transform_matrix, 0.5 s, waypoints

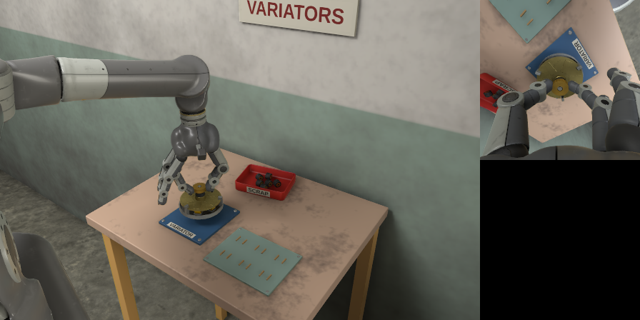R 540 387 101, 0 -1 -100, -91 42 0, 25, tips 0 -25 175, 30 95 176, 0 24 177, -30 94 177. Camera 127 -366 665, 50 70 -50, 80 -59 -3
matrix: -0.419 -0.908 -0.002 0.540 -0.908 0.419 -0.007 0.387 0.007 -0.002 -1.000 0.101; gripper: 0.025; thumb: 0.000 -0.025 0.175; index: 0.030 0.095 0.176; middle: 0.000 0.024 0.177; ring: -0.030 0.094 0.177

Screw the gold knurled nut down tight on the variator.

matrix: -0.422 -0.907 0.001 0.542 -0.907 0.422 -0.003 0.391 0.002 -0.002 -1.000 0.103; gripper: 0.026; thumb: 0.000 -0.027 0.175; middle: 0.000 0.026 0.178
